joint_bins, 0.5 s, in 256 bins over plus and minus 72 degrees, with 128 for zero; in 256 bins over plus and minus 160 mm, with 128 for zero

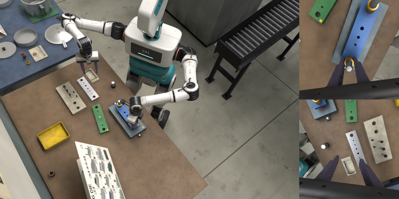R joints 111 73 -88 127 -71 104 25, 330 -300 182, 0 0 -100, 52 -85 0, 67. L joints 104 22 -107 85 -76 80 -31, 505 94 81, 0 0 -100, -100 1 0, 29. Torso joints 356. Base. Camera 1100 339 1453, -50 -14 -86, -39 92 7

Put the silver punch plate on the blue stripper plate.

124 129 127 127 123 125 119 159 130 129 130 128 130 130 127 80 128 128 128 128
